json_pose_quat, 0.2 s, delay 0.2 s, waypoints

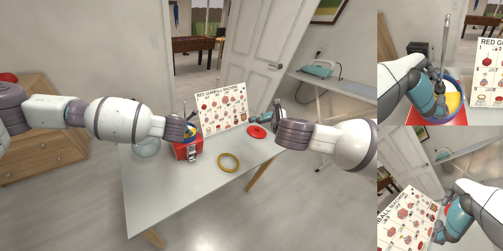R 719 -334 1002, 74 35 -57, 43 -90 0, 28, tips 24 25 133, 24 92 135, 9 55 93. L 735 21 907, 39 -42 -82, -75 -66 -2, 26, tips 24 -26 133, 25 -90 135, 9 -54 91. Base. Head 0 41. Camera 228 0 1377, 75 0 -66, 0 -100 0
{"right": {"position": [0.719, -0.334, 1.002], "rotation": [0.102, -0.865, -0.193, -0.452], "gripper": 0.028, "thumb": [0.024, 0.025, 0.133], "index": [0.024, 0.092, 0.135], "middle": [0.009, 0.055, 0.093]}, "left": {"position": [0.735, 0.021, 0.907], "rotation": [0.116, 0.869, -0.396, 0.275], "gripper": 0.026, "thumb": [0.024, -0.026, 0.133], "index": [0.025, -0.090, 0.135], "middle": [0.009, -0.054, 0.091]}, "base": [0.000, 0.000, 0.000], "head": [0.002, 0.722]}

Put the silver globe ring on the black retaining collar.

{"right": {"position": [0.719, -0.333, 1.002], "rotation": [0.101, -0.868, -0.192, -0.448], "middle": [0.009, 0.054, 0.092]}, "left": {"position": [0.726, 0.031, 0.934], "gripper": 0.028, "thumb": [0.024, -0.024, 0.133], "index": [0.024, -0.092, 0.135], "middle": [0.009, -0.054, 0.092]}, "base": [0.000, -0.001, 0.000], "head": [0.003, 0.722]}
